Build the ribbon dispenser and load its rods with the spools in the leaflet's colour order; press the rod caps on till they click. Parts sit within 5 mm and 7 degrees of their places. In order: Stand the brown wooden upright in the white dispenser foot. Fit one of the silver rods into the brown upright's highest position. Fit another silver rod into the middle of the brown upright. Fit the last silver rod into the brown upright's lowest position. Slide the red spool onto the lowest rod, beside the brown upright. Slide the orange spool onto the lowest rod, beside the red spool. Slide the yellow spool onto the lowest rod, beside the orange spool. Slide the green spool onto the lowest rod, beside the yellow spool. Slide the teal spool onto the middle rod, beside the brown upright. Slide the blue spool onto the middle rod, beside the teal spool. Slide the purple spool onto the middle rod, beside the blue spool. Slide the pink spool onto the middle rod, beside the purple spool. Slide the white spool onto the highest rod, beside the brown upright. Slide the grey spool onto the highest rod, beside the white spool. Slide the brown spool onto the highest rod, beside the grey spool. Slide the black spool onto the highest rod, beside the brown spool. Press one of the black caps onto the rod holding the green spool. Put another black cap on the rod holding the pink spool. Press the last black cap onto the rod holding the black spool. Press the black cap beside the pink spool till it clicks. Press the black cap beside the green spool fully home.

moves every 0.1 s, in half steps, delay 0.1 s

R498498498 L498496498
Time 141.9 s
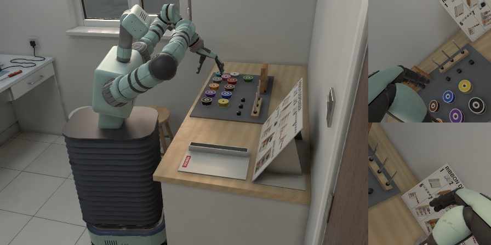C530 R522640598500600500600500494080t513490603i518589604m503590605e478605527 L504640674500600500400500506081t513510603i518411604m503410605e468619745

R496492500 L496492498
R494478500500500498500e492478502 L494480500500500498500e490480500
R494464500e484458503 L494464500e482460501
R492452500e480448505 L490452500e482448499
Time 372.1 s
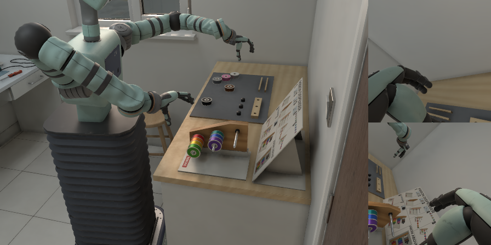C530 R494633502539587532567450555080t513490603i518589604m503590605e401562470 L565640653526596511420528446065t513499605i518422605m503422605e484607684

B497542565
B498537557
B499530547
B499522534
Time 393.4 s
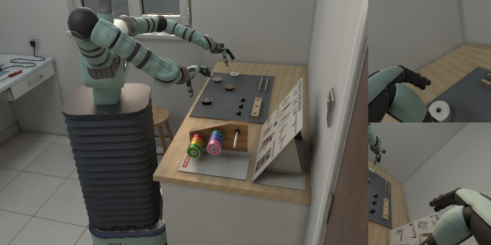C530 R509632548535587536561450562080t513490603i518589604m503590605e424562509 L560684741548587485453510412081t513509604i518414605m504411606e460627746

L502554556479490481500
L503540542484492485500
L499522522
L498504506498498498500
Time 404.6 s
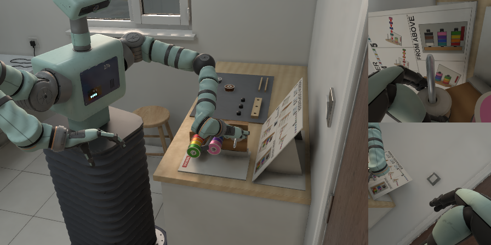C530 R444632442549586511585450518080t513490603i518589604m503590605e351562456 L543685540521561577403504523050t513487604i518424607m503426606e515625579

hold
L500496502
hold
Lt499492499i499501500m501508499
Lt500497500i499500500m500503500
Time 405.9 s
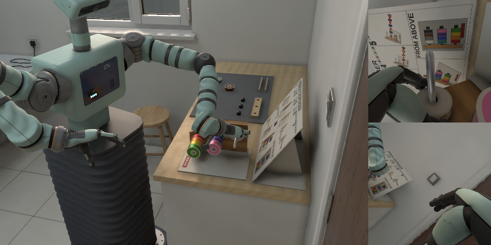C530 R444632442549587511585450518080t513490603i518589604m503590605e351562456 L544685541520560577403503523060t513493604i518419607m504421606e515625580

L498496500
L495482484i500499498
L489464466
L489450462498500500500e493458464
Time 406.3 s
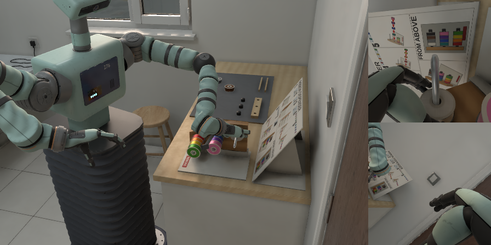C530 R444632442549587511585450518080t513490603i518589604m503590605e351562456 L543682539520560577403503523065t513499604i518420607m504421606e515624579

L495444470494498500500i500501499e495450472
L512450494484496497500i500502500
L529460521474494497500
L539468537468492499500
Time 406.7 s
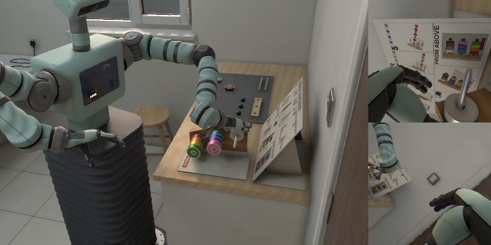C530 R443633441549586511584450518080t513490603i518589604m503590605e351562456 L544672534520567572402506521065t513499604i518421605m504421606e514615575

L543474541466490499500
L543476541466490499500
L543474539466492497500e511502576
L541474539466492497500e507506576
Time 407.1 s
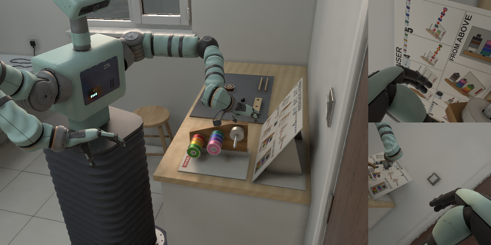C530 R444632442549587511585450518080t513490603i518589604m503590605e351562456 L554667542516583554401511512065t513499604i518422605m504421606e519612591

L541476539466492499500
L541476541466492499500
L541478541466490497500
L541476539466490497500
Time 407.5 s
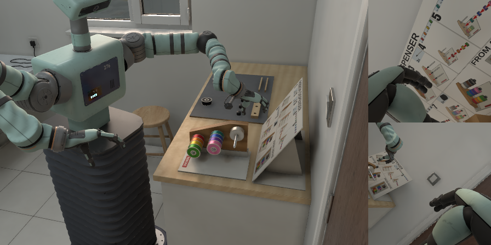C530 R444632442549586511585450518080t513490603i518589604m503590605e351562456 L563663549514594531401515502065t513499604i518422605m504421606e519612607

L541476541464492497500
L541478541464492497500
L539478539466492497500
L533480535472494499500
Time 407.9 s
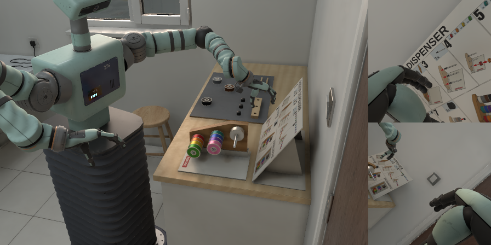C530 R444632442549587511585450518080t513490603i518589604m503590605e352562456 L572659557515599507402516491065t513499604i518422605m504421606e517610621

L525484527478494499500
L514490514
hold
hold
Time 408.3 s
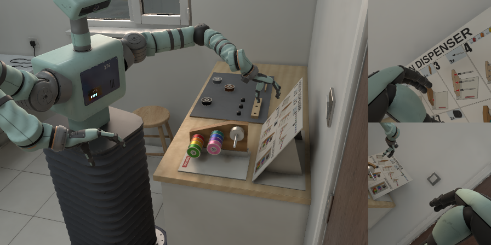C530 R444632442549587511585450518080t513490603i518589604m503590605e352562456 L577656562516599495402515486065t513499604i518422605m504421606e515609628

L498496500498500500500
hold
hold
hold
B498504507
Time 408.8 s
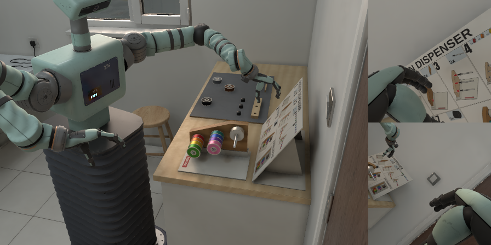C530 R444632442549587511585450518080t513490603i518589604m503590605e352562456 L577656561516599494402515485065t513499604i518422605m504421606e515609629

B494511520
B490519533
B486526545
B483533555
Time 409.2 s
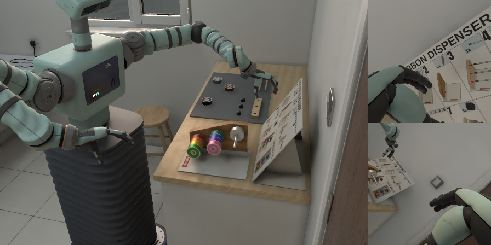C530 R451633448548586514583450523080t513490603i518589604m503590605e358562459 L577656575516599495403515480065t513499604i518422605m504421606e511609640

B480537564
B478540570
B477541573
B477541573
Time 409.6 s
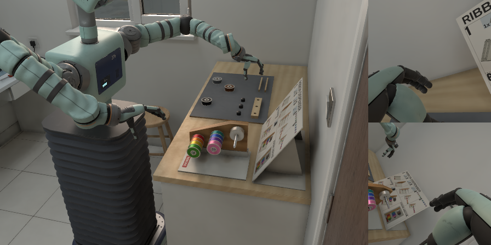C530 R472632480545587522578450539080t513490603i518589604m503590605e378562470 L571656628517599498409515462065t513499604i518422605m504421606e494609678

B478540570
B480538564
B482533557
B485527547
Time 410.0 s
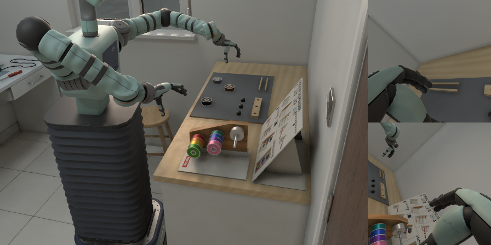C530 R487632517539587531568450554080t513490603i518589604m503590605e398562488 L553656683517599501419515443065t513499604i518422605m504421606e467609715

L498494492502500500500 B490520535
B494512521
B497505508
hold
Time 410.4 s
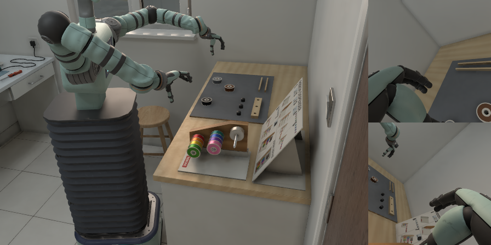C530 R492632537535587535561450562080t513490603i518589604m503590605e407562498 L539656710517599503426515435065t513499604i518422605m504421606e451609731

hold
hold
hold
L496500508498500498500
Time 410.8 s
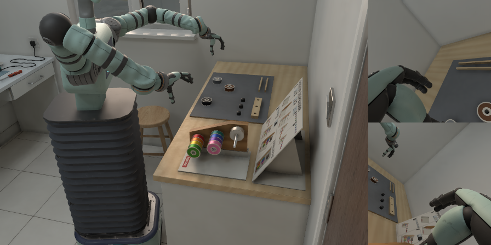C530 R492633536535587536561450561080t513490603i518589604m503590605e407562498 L539656709516599504426515435065t513499604i518422605m504421606e450609732

L493520520492496494500t500506500i500495500m500495500
L491542534484492487500t500511499i500492500m500490500
L490558548479488483500
L488568554475488479500i500495499
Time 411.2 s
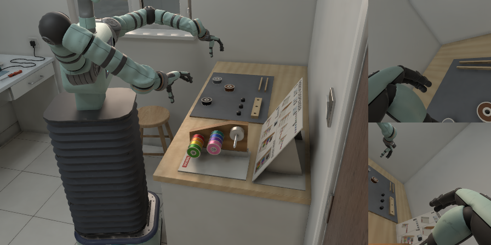C530 R492632537535587536561450561080t513490603i518589604m503590605e407562498 L538660712520598500428514432071t513502604i518419605m504419606e447611734

L486570558475488479500
L486570558475486479500
L486572556473486477500
L488572554473486477500
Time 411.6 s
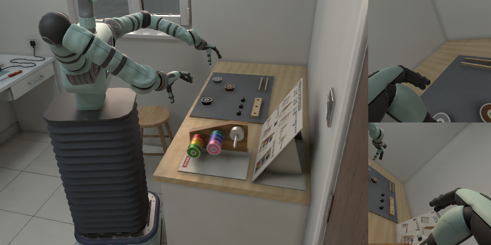C530 R492632537535587536561450561080t513490603i518589604m503590605e407562498 L537675723534593485436511424081t513510603i518413605m504412606e439618739

L488572554475486479500
L488570554475488479500
L490560546479490481500e482548497
L491546536484490485500e490542494
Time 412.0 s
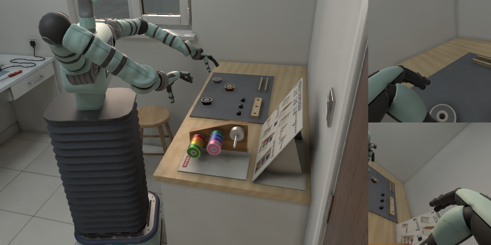C530 R492632537535587536561450561080t513490603i518589604m503590605e407562498 L535693736553580470447503415081t513510603i518413605m504412606e433628740

L493524520490494492500
L496504506
L498498498
hold
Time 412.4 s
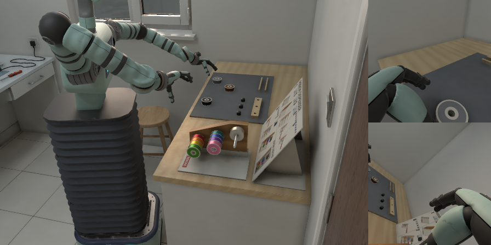C530 R492632537535587536561450561080t513490603i518589604m503590605e407562498 L534699742559573466450499413081t513510603i518413605m504412606e431633739

hold
hold
hold
L498494500
hold
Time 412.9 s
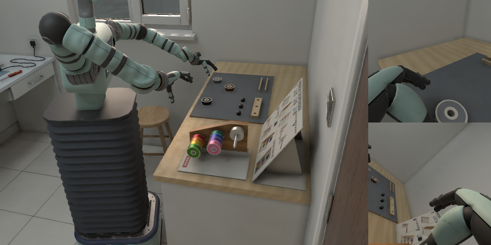C530 R492632537535587536561450561080t513490603i518589604m503590605e407562498 L534699741559573466450500413081t513510603i518413605m504412606e431634739

L498496500
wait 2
L506512494t500491501i500504500m500504499
L516526489i500504500
L521532485t500492501i500503500m500504500
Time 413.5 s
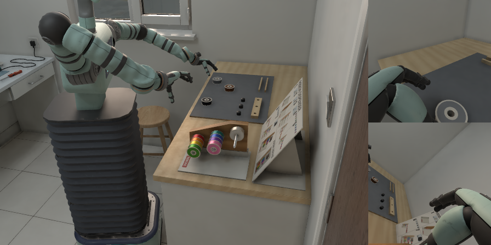C530 R492632537535587536561450561080t513490603i518589604m503590605e407562498 L535701741559573466450500413081t513508604i518414605m504413605e432635739

L521532485502498500500t500494500i500499499m500506500
L518530487t500495500
L514526488t500495500i500496498m500505500
L508514492t500494500i500492498m500505500
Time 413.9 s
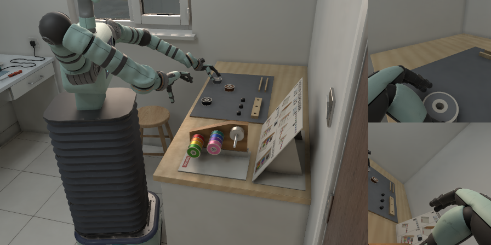C530 R492632537535587536561450561080t513490603i518589604m503590605e407562498 L540708738559574467451500413066t513498604i517421607m504420605e437642733

Lt500495500m500505500
L498496500500500498500t500495500m500505500
Lt500495500m500505500
Lm500505500
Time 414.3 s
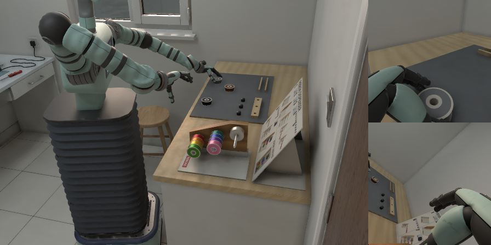C530 R492632537535587536561450561080t513490603i518589604m503590605e407562498 L541710737559573467451500413061t513493604i517414605m504425605e438644732

Lt500501500m499500500
Lt500495500i500503501m500501500
Lt500490499i500507502m500503500
Lt500486499i500509503m500505500
L498492500
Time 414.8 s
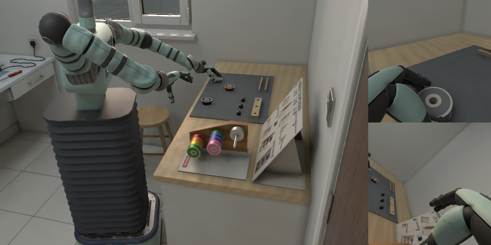C530 R492632537535587536561450561080t513490603i518589604m503590605e407562498 L541710737560573467451500413055t513489604i517417606m504426605e438644732

L498472498i500505501m500508499
L498450494502500502500m500510498
L497436480508504504500e499448522
L495430462514506508500t500489498m501509499
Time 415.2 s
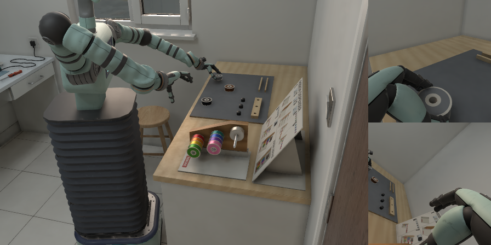C530 R492632537535587536561450561080t513490603i518589604m503590605e407562498 L541705737559574468451501413051t513488605i517423607m503426605e437641734

L494428446522508513500
L492426436526512515500
L492424430527512517500
L494426430529512519500
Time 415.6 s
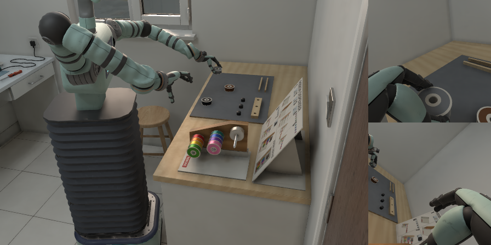C530 R492632537535587536561450561080t513490603i518589604m503590605e407562498 L539688725550584478445511417051t514488604i518423608m503426605e438629737

L494428430527512519500
L494428430527512517500e537466483
L494426430527512517500
L494426430527512517500
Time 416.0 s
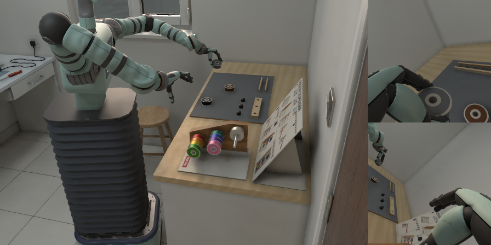C530 R492632537535587536561450561080t513490603i518589604m503590605e407562498 L538675712538592491437519425051t514488604i518423608m503426605e444621735

L494428428529512517500
L494428428529512517500
L492426428529512517500
L492428430527510517500
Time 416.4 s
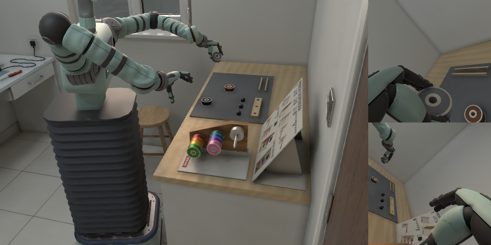C530 R492632537535587536561450561080t513490603i518589604m503590605e407562498 L537658695525596511427526437051t514488604i518423608m503426605e453616729

L494438440524508515500t499489499
L496452454518506511500
L497472476510504506500
L496488494
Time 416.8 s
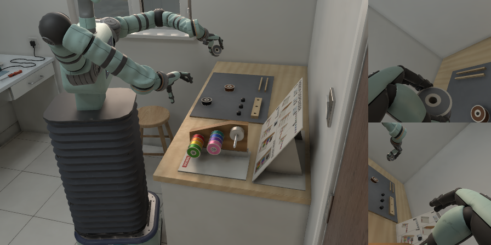C530 R492632537535587536561450561080t513490603i518589604m503590605e407562498 L536647684517595525421528446051t513488604i518423608m503426605e463611720

hold
L498498502
hold
hold
B501498497
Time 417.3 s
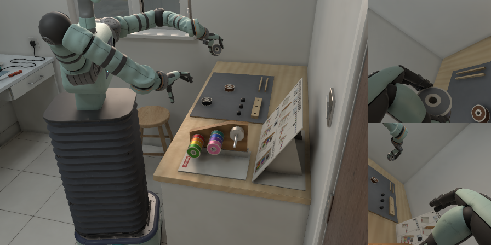C530 R492632537535587536561450561080t513490603i518589604m503590605e407562498 L535646684516595526420528446051t513488604i518423608m503426605e463611719

B503490487
B507480472
B510470458
B512461447
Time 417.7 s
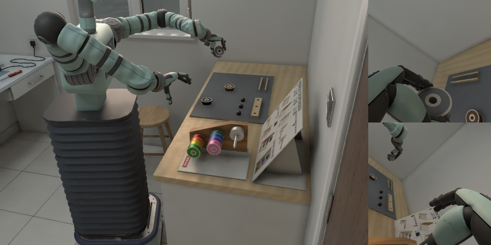C530 R490632530537587533563450559080t513490603i518589604m503590605e404562493 L540647675518595524418528450051t513488604i518423608m503426605e470611712

B514454438
B515450431
B515448429
B515449430
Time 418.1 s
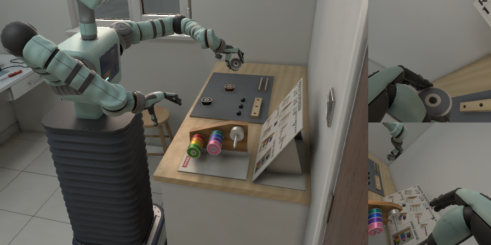C530 R479633491542587527573450546080t513490603i518589604m503590605e387562474 L555647625521595522410528466051t513488604i518423608m503426605e492611676

B514452433
B512457440
B511464451
B509473463
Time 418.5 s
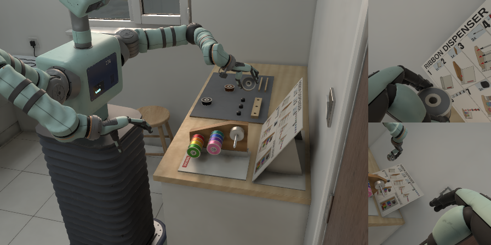C530 R458633455547586518581450530080t513490603i518589604m503590605e364562457 L559646570526595517405528485051t513488604i518423608m503426605e508610634

B506483477
B502494491
hold
Li499500500
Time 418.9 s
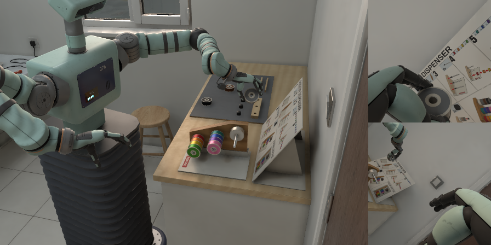C530 R448633442548586514583450524080t513490603i518589604m503590605e355562451 L557646549527595515404528492051t513488604i518423608m503426605e512611617

hold
hold
hold
hold
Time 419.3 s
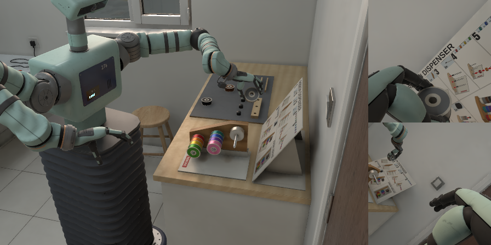C530 R448632444548587514583450524080t513490603i518589604m503590605e355562451 L558646551527595514404528492051t513488604i517422607m503426605e512611617

hold
hold
L487512484510504500500
L473526455522506503500
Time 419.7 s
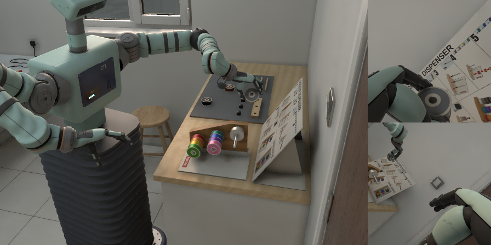C530 R448632443548587514583450524080t513490603i518589604m503590605e355562451 L558646550527595515404528492051t513488604i517422607m503426605e512611617

L466534439530508505500
L462538433534510503500
L458538431534512503500
L458540433534512505500
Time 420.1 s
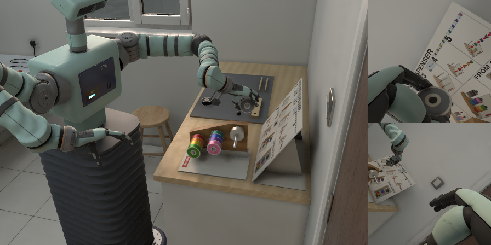C530 R448633443548587514583450524080t513490603i518589604m503590605e355562451 L551654539526591533403526503051t513488604i517422607m503426605e513614600

L460540435534510505500
L458542437534510503500
L458542435534512503500
L460540435532512503500
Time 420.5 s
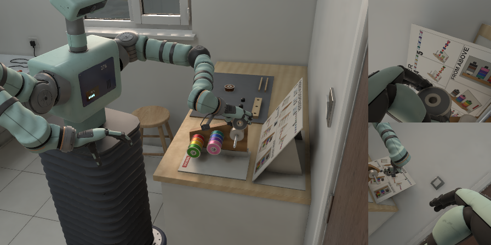C530 R448632443548587514583450524080t513490603i518589604m503590605e355562451 L543663524526580554403519517051t513488604i517422607m503426605e509619578

L466534445526510503500
L473526459520508503500
L485514481510504502500
hold
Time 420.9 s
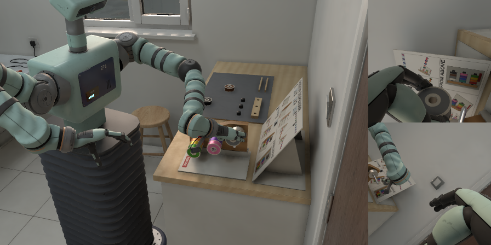C530 R448633443548587514583450524080t513490603i518589604m503590605e355562451 L536671512528568567404513526051t513488604i517422607m503426605e499625561

L498498504500502500500
hold
hold
L502528504502498500500
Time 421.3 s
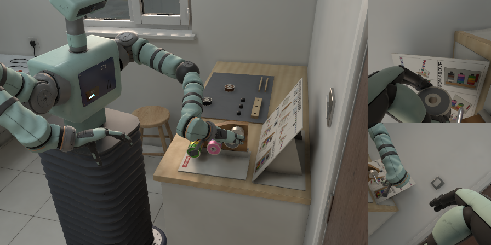C530 R448632443548587514583450524080t513490603i518589604m503590605e355562451 L535672511528566569405511528051t513488604i517422607m503426605e498625560

L506558506506496498500t498489499m501509499
L508562512506496498500
L509552520504498498500
L509528530
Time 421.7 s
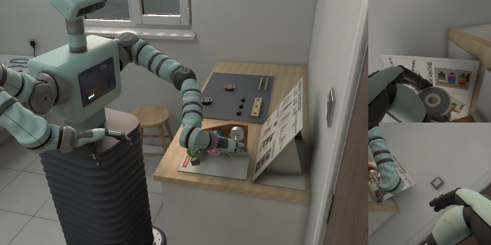C530 R448633443548587514583450524080t513490603i518589604m503590605e355562451 L536682512527563572404511526051t512488605i517422607m504426605e495631557

L509506538
L508496546
L510494554
L514494567e536490555
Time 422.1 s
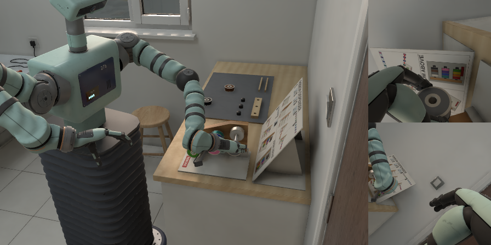C530 R448632443548586514583450524080t513490603i518589604m503590605e355562451 L538686518527563573404511527051t512488605i517422607m504426605e499634564

L517494575t501489499
L514494565
L508496546
L505496524
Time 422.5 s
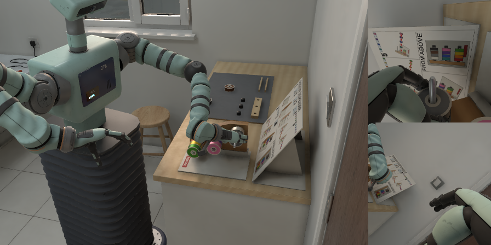C530 R448632443548586514583450524080t513490603i518589604m503590605e355562451 L542685533528563572404511527051t512488605i517422607m504426605e506631578

hold
L498496502502498500500
hold
hold
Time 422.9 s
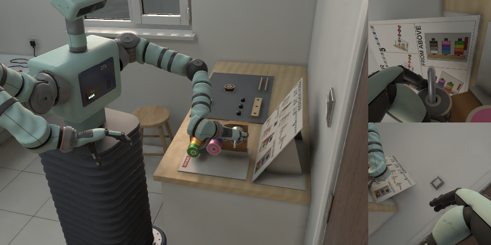C530 R448632443548586514583450524080t513490603i518589604m503590605e355562451 L542685536527563573404511526051t513488605i517422607m504426605e507631580

Lt500492499m500507499
Lt500497500m500502500
Lt500501500i500499500m500499500
Lt500501500m500499500
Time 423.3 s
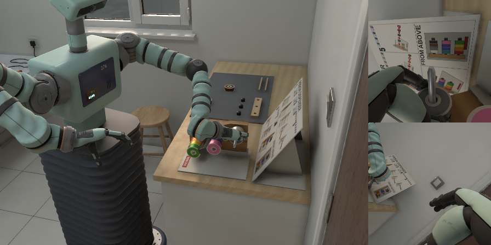C530 R448632443548587514583450524080t513490603i518589604m503590605e355562451 L542685536527562573404511526052t513488605i517422607m504425605e507631580

Lt500502500i500498500m500498500
L500498504t500502500m500498500
Lt500502500m500498500
hold
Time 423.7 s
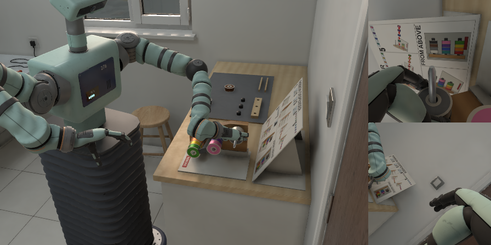C530 R448632443548586514583450524080t513490603i518589604m503590605e355562451 L542685536527562573404511526056t513490605i517421607m504423606e507631580

L498494500
L493480484
L485464469t500502500i500498500
L485452465498500500500t500506500i500494499
